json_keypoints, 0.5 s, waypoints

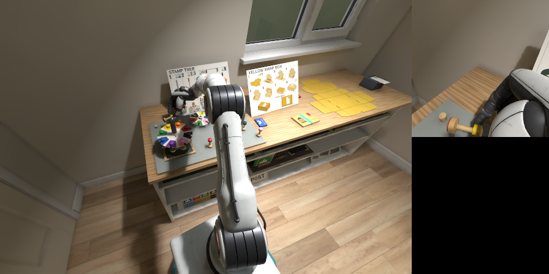R 788 -32 86, -10 50 -86, 98 19 1, 5, tips 22 48 176, 22 87 178, 10 61 96, -14 57 85, -30 57 77. Camera 14 120 688, 62 -31 -72, -44 -90 0
{"arm": {"points": [799.8, -92.2, 189.1, 776.0, -34.1, 86.1, 800.8, -29.2, 86.2], "thumb": [21.5, 47.5, 176.4], "index": [22.1, 86.7, 177.9], "middle": [9.5, 61.4, 96.0], "ring": [-13.7, 57.4, 85.4], "little": [-29.6, 57.0, 77.2]}}

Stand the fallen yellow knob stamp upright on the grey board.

{"arm": {"points": [790.0, -42.9, 214.8, 776.5, -24.5, 96.6, 796.1, -20.6, 96.6], "thumb": [23.8, 65.2, 171.4], "index": [25.2, 69.8, 172.9], "middle": [9.6, 62.5, 90.2], "ring": [-14.1, 60.1, 79.8], "little": [-30.0, 58.5, 73.0]}}
